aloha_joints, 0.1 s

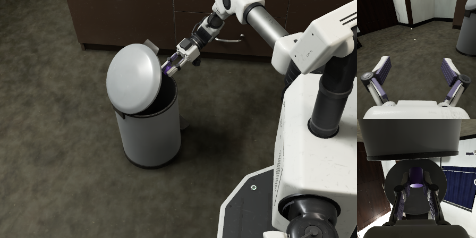R joints 97 58 66 -116 79 30, 522 -539 387, 62 74 -28, -76 65 2, 23. L joints 89 29 101 111 -91 -19, 534 272 353, 75 -66 -7, -66 -74 -15, 96. Torso joints 206. Camera 231 692 1660, 13 -61 -78, -99 -15 -5
[1.553, 0.499, 1.758, 1.930, -1.581, -0.336, 1.00, 1.687, 1.007, 1.144, -2.023, 1.379, 0.522, 0.24, 0.206]

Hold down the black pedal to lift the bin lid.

[1.554, 0.500, 1.758, 1.930, -1.581, -0.338, 1.00, 1.651, 0.921, 1.147, -1.933, 1.385, 0.508, 0.16, 0.206]
